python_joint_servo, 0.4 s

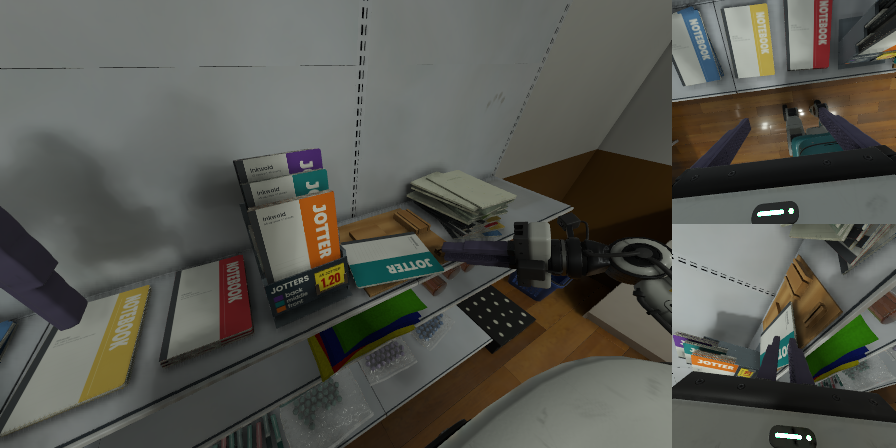R joints 131 143 -116 121 -69 60 27, 357 -445 64, 81 41 -42, -28 -36 -89, 16. L joints 149 39 -109 107 -43 97 -117, 334 166 264, 0 0 -100, 0 -100 0, 128. Torso joints 392. Base. Head -28 36. Camera 147 -41 417, 71 -38 -59, -47 -88 0
right.servo_j([2.289, 2.490, -2.033, 2.107, -1.206, 1.055, 0.475])
right.gripper.move(0.016)
left.servo_j([2.593, 0.685, -1.909, 1.865, -0.743, 1.701, -2.044])
left.gripper.move(0.128)
torso.move(0.392)
base.move(0.000, 0.000, 0.000)
head.move(-0.486, 0.633)

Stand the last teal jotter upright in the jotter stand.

right.servo_j([2.059, 2.566, -2.296, 2.005, -0.452, 0.688, -0.253])
left.servo_j([2.593, 0.685, -1.908, 1.863, -0.743, 1.703, -2.045])
head.move(-0.485, 0.633)
